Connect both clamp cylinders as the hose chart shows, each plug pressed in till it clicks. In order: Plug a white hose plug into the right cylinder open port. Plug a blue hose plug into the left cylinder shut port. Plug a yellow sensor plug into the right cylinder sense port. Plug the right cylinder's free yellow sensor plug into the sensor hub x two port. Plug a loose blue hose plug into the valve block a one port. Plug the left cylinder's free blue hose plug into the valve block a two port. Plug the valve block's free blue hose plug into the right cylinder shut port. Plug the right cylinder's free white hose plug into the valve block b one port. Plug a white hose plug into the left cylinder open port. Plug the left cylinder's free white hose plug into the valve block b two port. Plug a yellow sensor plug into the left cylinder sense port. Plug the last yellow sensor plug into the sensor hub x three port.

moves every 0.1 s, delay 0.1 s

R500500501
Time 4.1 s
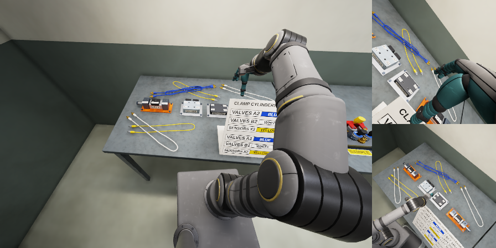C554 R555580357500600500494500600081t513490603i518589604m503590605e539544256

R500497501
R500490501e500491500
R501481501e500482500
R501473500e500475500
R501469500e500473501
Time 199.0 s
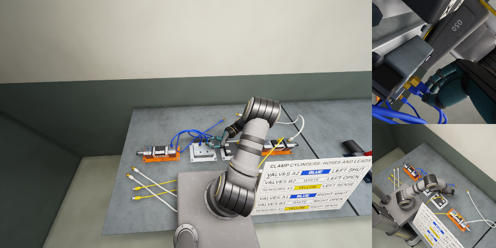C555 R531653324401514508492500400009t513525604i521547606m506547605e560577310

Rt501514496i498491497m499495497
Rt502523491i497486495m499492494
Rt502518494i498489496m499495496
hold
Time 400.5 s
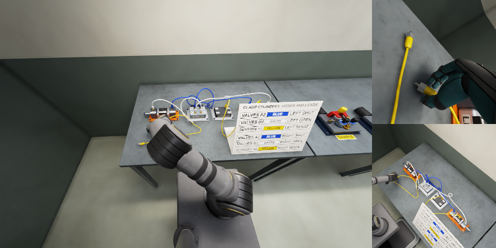C554 R449668354506598517406500534021t513523605i520557605m505556605e488570283

Rt500505500i500496500m500495500
Rt500505500i500495500m500494500
Rt500505500i500495500m500494500
Rt500501500i500497500m500494500
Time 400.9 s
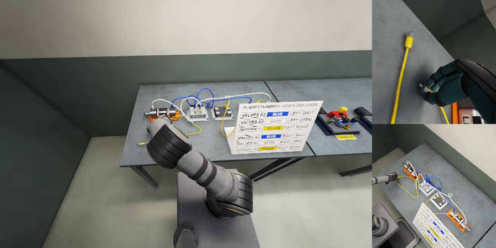C554 R449668354506598517406500534012t513528605i520553605m505551606e488570283

Rt500506498i500498499m500498498
Rt501508497i500499499m500499498
Rt501510497i500497499m500497498
Rt501507498
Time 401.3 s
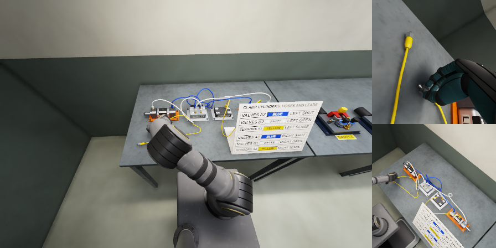C554 R449668354506598517406500534006t513530605i520550605m505548605e488570283

Ri499496499m500495499
hold
hold
R501501500
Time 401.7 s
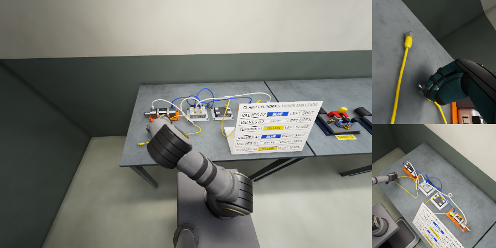C554 R449668354506598517406500534003t513533604i519549605m506548606e488570283

hold
hold
R501499500
R501496500
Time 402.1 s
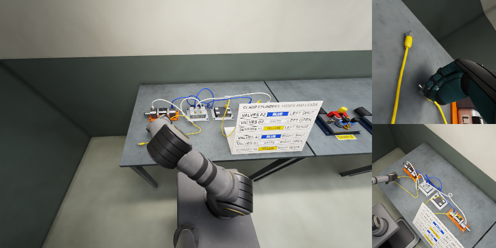C554 R449668354506598517406500534002t513533604i519548605m506548606e488570283

R501491501
R501484501
R502481502503499500500t500503499e505491492
R503481504507498499500t500504499i500499500
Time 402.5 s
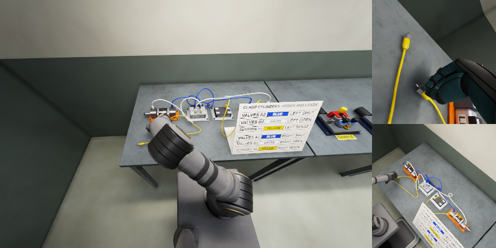C554 R449666354506598517406500534000t513536603i519547604m506544604e489569283

R505482508512497497500t499499502i501499501m500497501
R506480511518496496500i501498501
R507478513521495495500t499500501i501497500
R507478514523495495500i500495500
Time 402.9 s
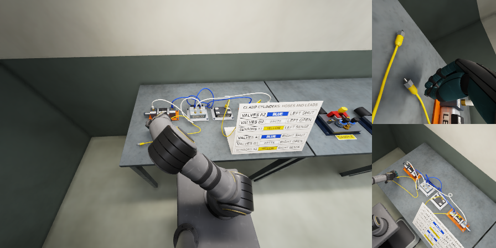C554 R450660356508595529405499531000t513535604i520546605m506543606e491566279

R507480514522495495500t501508497i499497499m499495497
R506486511516497496500t500505498i499499499m499497498
hold
Rt500504499m500498499
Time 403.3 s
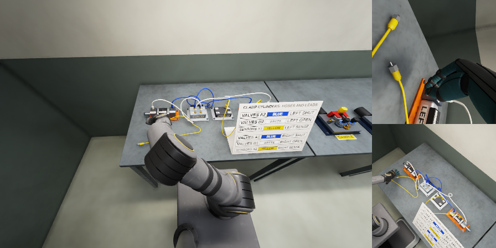C554 R452653361511586551403497525000t513536604i520544605m505542605e490564274

hold
hold
hold
hold
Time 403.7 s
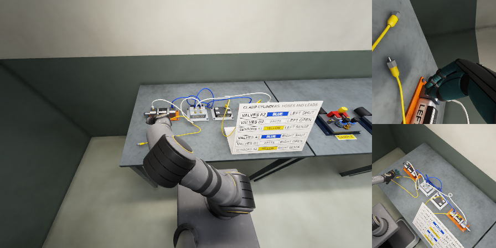C554 R452652362512584553403498525000t513537604i520544605m505542605e490565273

hold
hold
hold
hold
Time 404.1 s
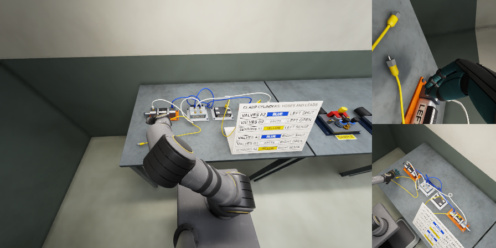C554 R452652362512584553403498525000t513537604i520545605m505542605e490565273

R501501500495500502500
R500504499489501505500t500500499i500501500m500501499
R499506498482501508500t500491500i501508501m500509500
R499508497476501511500t500485501i501512501m500514500
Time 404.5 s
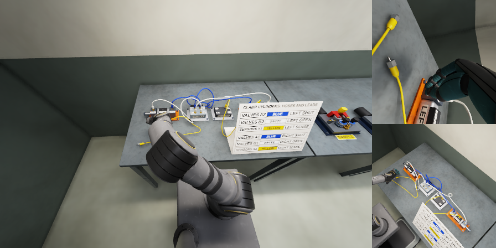C554 R452653362509587548403496526000t513536604i520545605m505543605e491564275

R499509496472501512500t500486500i500511500m500513500
R500511496470502512500t500491500e502510529
R500512495470502512500e499515528
R500512495470502512500e498519529
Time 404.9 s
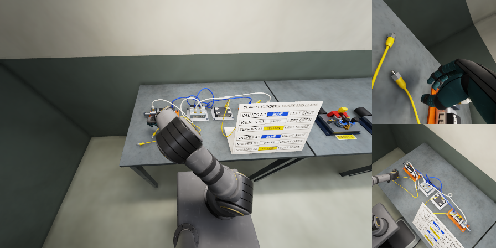C554 R451657359497598520405492529022t513522604i520557605m505557605e494564284

R500512496470502513500e499522531
R500512496470502513500
R500511497474501512500
R500509497479501509500
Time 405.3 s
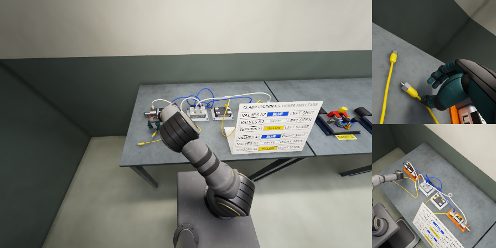C554 R450661357483598487407489534024t513521604i520557605m505558605e494571294

R500505498487501506500
R500503499493500503500
hold
R501500500
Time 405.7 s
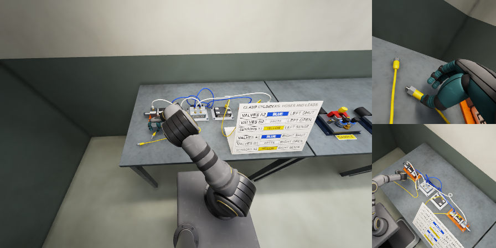C554 R449662355477593473408488537024t513521604i520557605m505558605e495575300

hold
hold
R498505496500501500500
R495511491500502500500
R494517490
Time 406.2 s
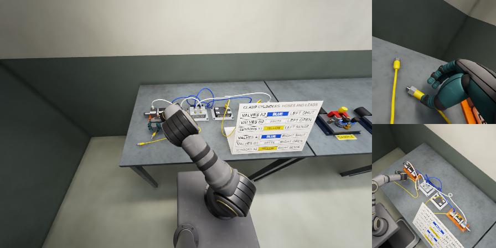C554 R449663355477593472408488537024t513521604i520557605m505558605e494576300

R495519492500502500500
R498518495
R500515497
R501509499
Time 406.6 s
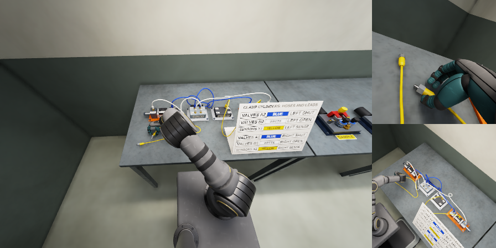C554 R447669352476593473409488539024t513521604i520557605m505558605e493577300

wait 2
Rt498498500
hold
Rt498498501
Rt498502501i500496500m500495500
hold
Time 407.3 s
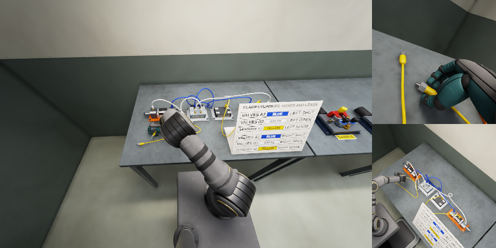C554 R447670352477593473409488539023t514522604i520557605m505558605e493578301

Rt499504500i500496500m500495500
Rt499505500i500496500m500495500
Ri500496500m500495500
Rt498505500i500496500m500495500
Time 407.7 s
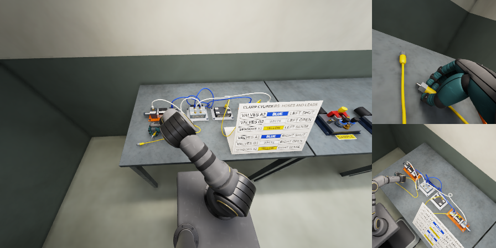C554 R447670352477593473409489539014t514525605i520552605m506551605e492578301

Rt498500500i500495500m500499500
Ri500497500
Rt499510497i499497499m499496498
Rt500518494i498494497m499492496
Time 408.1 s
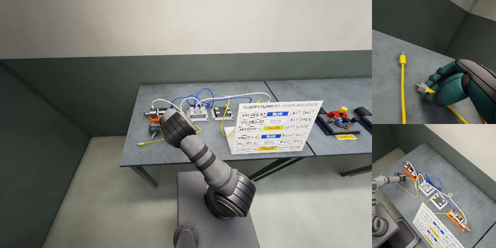C554 R447670352477593473409488539011t514525605i520549606m506549605e493578301

Rt501525490i498490495m499489494
Rt501523491
Rt501522491
hold
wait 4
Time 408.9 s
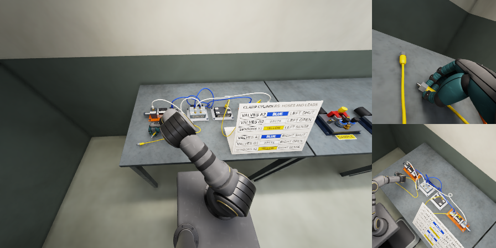C554 R447670352476593473409488539008t514528604i520549605m505549604e493578301

R501503500500500500500
hold
R501501500
R501497500
R501492500
R500484500
R500480502503500499500t500515495i498493498m500493498
R500480504508500498500
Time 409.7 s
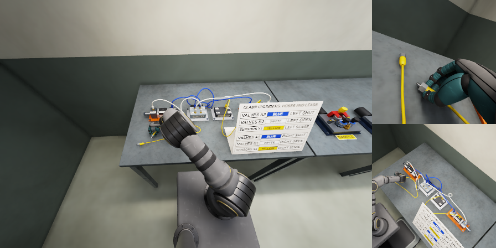C554 R447669352476593473409488539008t514528604i520549605m505549604e493577300

R500479507514500495500m500492497
R500477510521500492500
R500474512526500491500
R500473513528499490500t500516494i499492497e501478470
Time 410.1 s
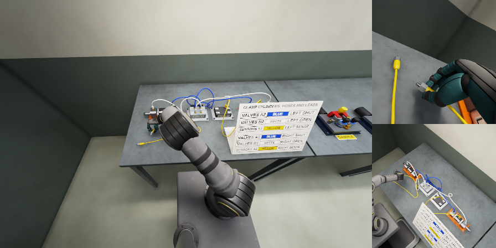C554 R447662354481597485408487537008t514528604i519549605m506549605e494571295

R500474513529499490500e501481471
R501476514529498489500t500515494i499493497
R502479514529498489500t501517494i499492497m499491496
R503481514529497489500t501516494i499493497
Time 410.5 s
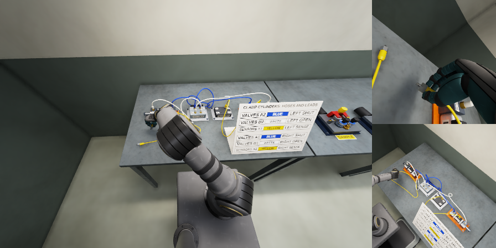C554 R447654360492598517406487532008t514528604i519549605m506549605e494565286

R504484513528496490500t500515495m499492497
R505487512527496490500
R506489513526496490500i499493498m500493496e484507476
R506490514527495490500
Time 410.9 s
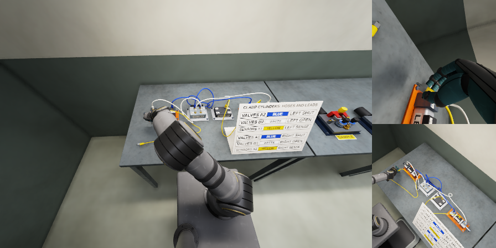C554 R448648365502588547404489524008t514528604i519549605m505548606e494563279

R506490515528495490500t500517494m500492496
R507489517529494490500t501519493i499492497m499491496
R509492522530494490500t501521491i498491496m499490495
R513496530530494492500t501522491i498490496m499489495
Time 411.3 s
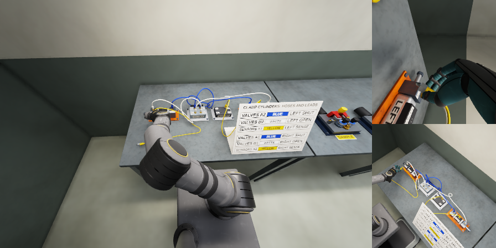C554 R450645370507573568402494517008t514528604i520549605m506548605e486569271

R516502538528494494500e467560500
R519508545524494496500e474561517
R518512543518495497500
R516512534513496498500
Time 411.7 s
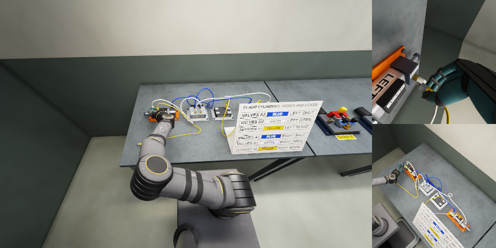C554 R455644382507545589400499508008t514528604i519549605m506548605e475586270

R512509524508498499500
R509506516506498500500t500518493i499492497m498491495
R506504511t500515495i499494498m498493497
hold
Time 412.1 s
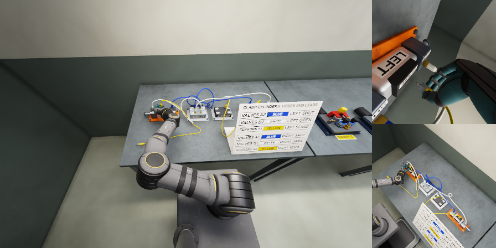C554 R459647392504534594400500505008t514528604i519549605m506548605e473596277

hold
R501500501m500493496
hold
hold
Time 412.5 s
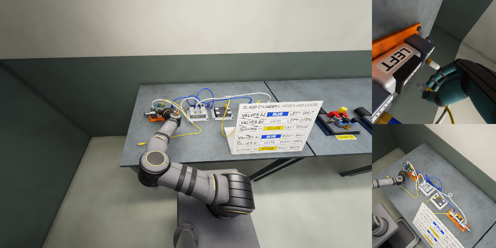C554 R459648393504532595400500504008t514528604i519549605m504548605e473598278

R500502500501500498500
R500504500501500496500
R500505500501500495500
R500505500501500496500
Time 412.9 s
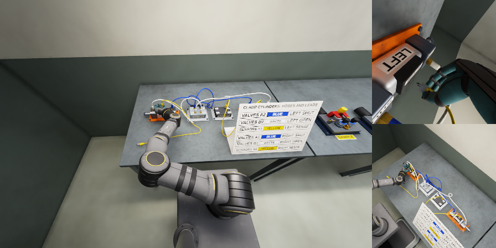C554 R459648393504531595400502504008t514528605i519549605m505548605e473598278

R500505500
R500505500
R501505500
R501506500
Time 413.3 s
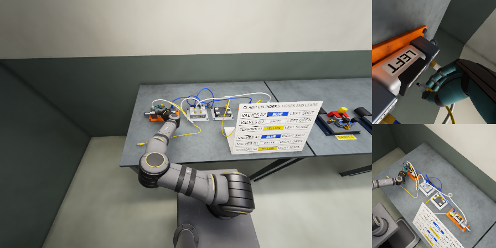C554 R459650393505530595400505504008t514528605i519549605m505548605e473600278

R501505500
R501505500
R501505500t500517494i499492497m500492497
R501506501t501520492i499491496m500491496
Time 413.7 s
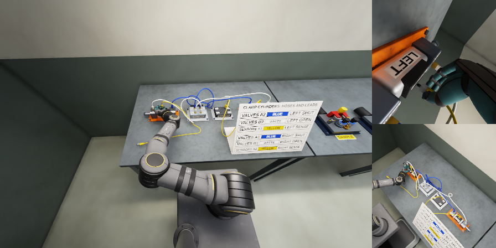C554 R459651393505530595400505504008t513528604i519549605m505548605e473600278

Rt502522491i499490496m500490495
Rt504521491m500489495
Ri499492497
Rt505521491
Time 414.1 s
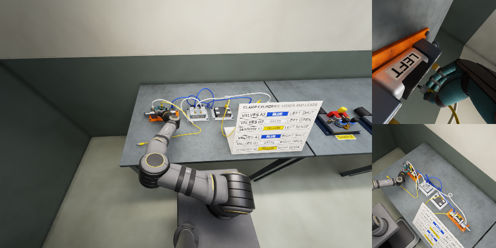C554 R459652393505530595400505504007t511529604i519548604m506549605e473601278

hold
hold
R502501502
R502499502t506521491m498488494
R502497502
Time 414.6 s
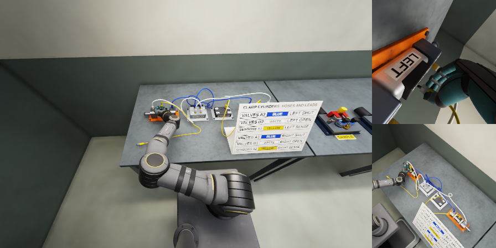C554 R459652393505530595400505504007t511529604i520548604m506549605e473601278

R502495501
hold
Rt503515495i499494498m499492496
Rt502514495
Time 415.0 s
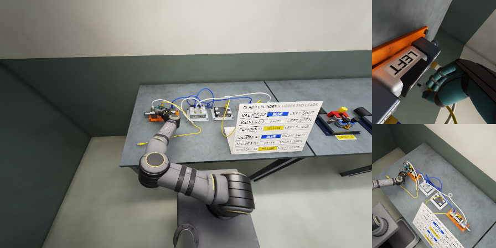C554 R459651393505530595400505504007t514529604i520549605m506548605e473600278

hold
hold
R501498500496500498500
R501497500492500495500
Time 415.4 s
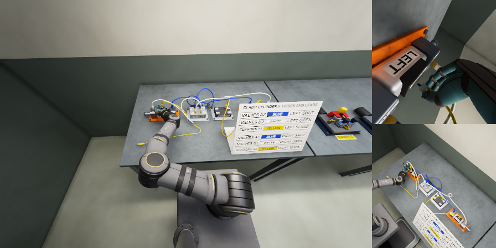C554 R459650393505530595400505504007t515529604i520549605m505548605e473599278

R501497501488500493500
R501496501486500491500
R501496501486500491500e511474510
R501496501487500492500t501516494i499492497e510478509
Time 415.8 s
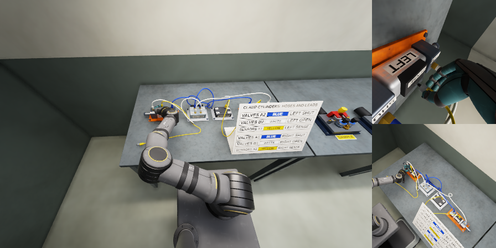C554 R459650393508540591401512503007t515529604i520549605m505548605e475593280

R501496501t501519493i498491497m500491496e507486506
Rt500514495i499493497m500493497
R501499500498500499500
hold
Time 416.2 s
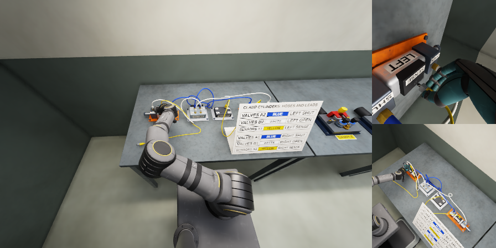C554 R459649393511549586402519501007t515529604i520549605m506548605e477587282

hold
hold
R501501501
R501502501
R501503501
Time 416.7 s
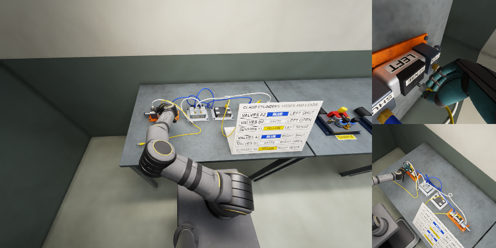C554 R459650393511550586402519501007t515529604i520549605m506548605e478587282

R501503500
R501503500
R501503500
R501504500
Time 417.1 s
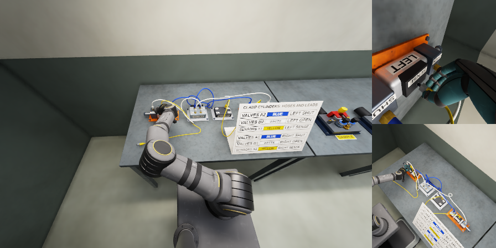C554 R459651393511550586402519501007t515529604i520549605m506548605e478588283

R501504500
Rt501516494i498492497m499491495
Rt501518493i498491497m499490495
R501502501t502521492i498490497m499489495
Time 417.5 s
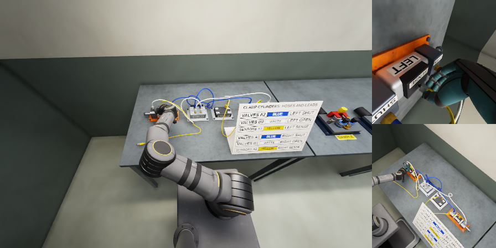C554 R459651393511550586402519501007t514529604i520549604m506548605e477588283

R501502501m499490495
hold
hold
Rt503529486i498487494m499486492
Rt503531484i498486493m499485491
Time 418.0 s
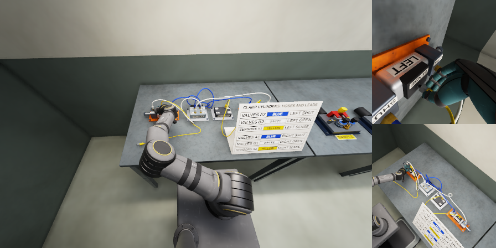C554 R459652393511550586402519501007t514529604i519548605m505548605e477588283

R502502501t504532483i497484493m499484491
R502503502i497485493
R502504502
R503506502
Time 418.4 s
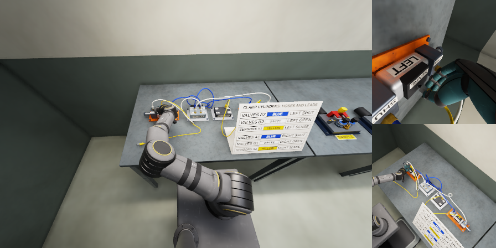C554 R459652393511550586402519501005t514529604i520547604m506547605e477588283

R503506503t502522487i496493497m498489494
R502504501t501513493m499496499
Rt498486507i498505503m501508507
R501501501t499488508i499502503m501507507
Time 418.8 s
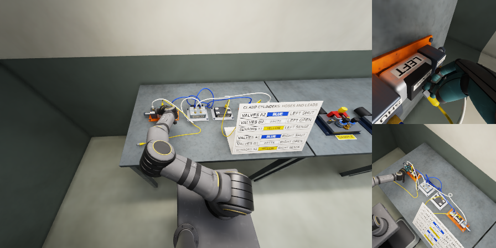C554 R459653393511550586402519501000t514548597i521541602m504535598e477589283

Rt499490507
Rt499492504m501507505
Rt501506497i498493497m500500501
Rt503517489i496486493m499494497
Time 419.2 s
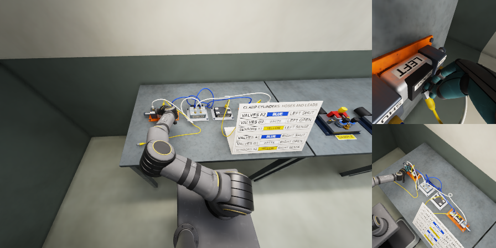C554 R459654393511550586402519501000t513545601i520544605m504535601e477590283

R501500500t503519487i495485492m499493496
R501499499t504519488i496486493
R501498498t504516490i497488494
R501498497t503513492i497490495m500497498
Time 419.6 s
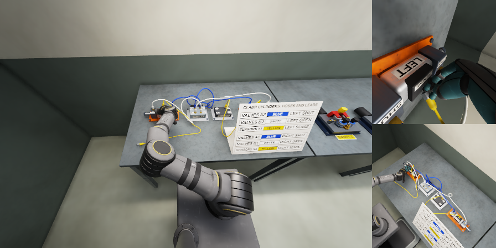C554 R459654393511550586402519501000t513548599i520540604m504533600e477590283

Rt503514491m500496498
Rt503515490i497489494m499496497
Rt506513493i501490496m499498499
Rt505505498i502494499m499502501
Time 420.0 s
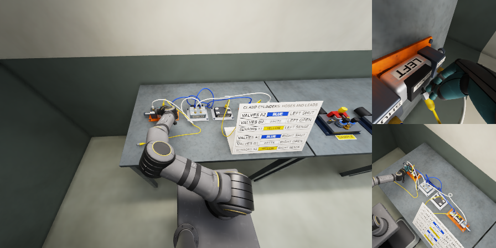C554 R459653392511550586402519501000t510548599i516541604m504532599e477589283

Rt502497502i500499501m500505502
Rt500489505i499503501m500508503
Rm501508503
Rt500492504
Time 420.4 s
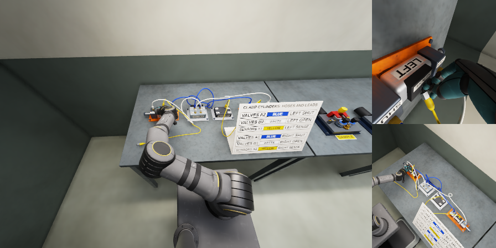C554 R459653392511550586402519501000t513545601i521542605m504536601e477589282

Rt500494503m500506503
Rt499493502i501501500
hold
hold
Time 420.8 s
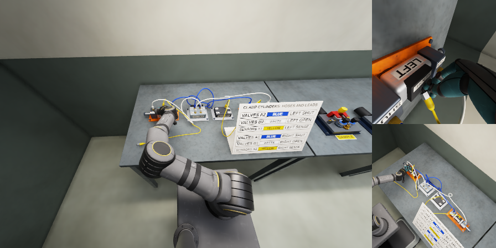C554 R459653392511550586402519501000t513544603i521542606m504536600e477589282

R501500500m500506504
hold
Rt499493502i501501501
Rt498493502m499506504
Ri502502500
